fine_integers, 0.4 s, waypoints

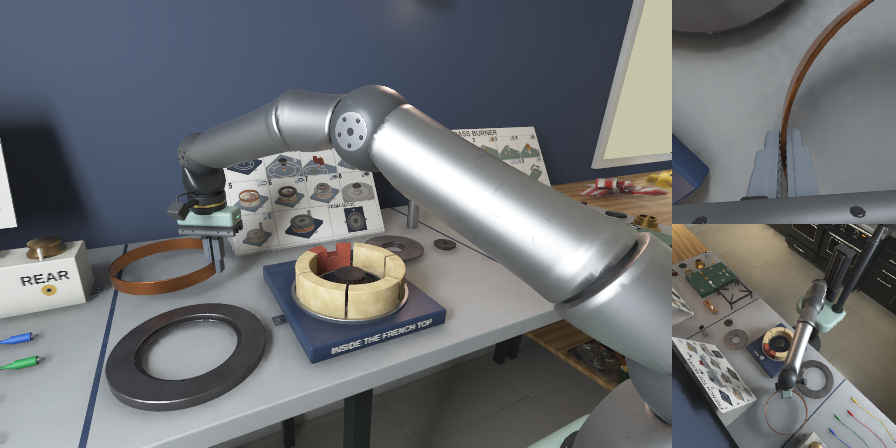R 653 324 906, -1 -2 -100, 55 84 -2, 4. Base. Camera -40 387 1236, 85 -40 -34, -43 -90 1
65268,32416,90567,-8958,-30036,357,366,0,0,0

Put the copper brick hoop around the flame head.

63877,28050,93808,-2354,-31337,374,0,1,-20,0
